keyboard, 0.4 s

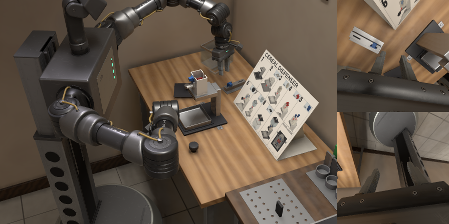R -143 1158 1202, -41 85 34, -64 0 -77, 68. L 204 1187 1723, 7 99 -13, -68 -5 -73, 36. Base. Camera 1342, -3 64 77, 100 5 0

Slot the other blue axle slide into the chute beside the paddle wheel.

L> d32 f52 w38 e14 l3
